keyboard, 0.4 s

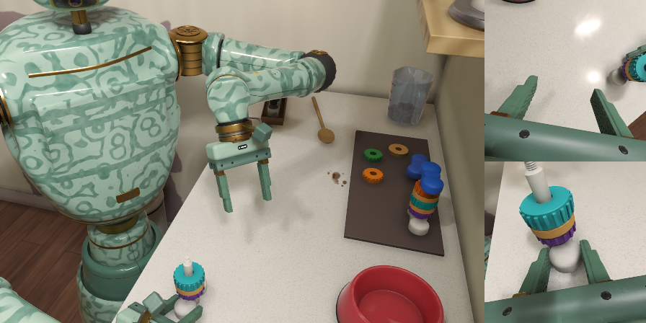R -103 649 465, 43 42 80, 88 0 -47, 39. L 10 531 624, 18 90 -40, -90 -1 -43, 72. Base. Camera 667, 0 58 82, 100 0 0

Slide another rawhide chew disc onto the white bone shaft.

R> x39 L> d87 f5 w71 i2 q23 j2
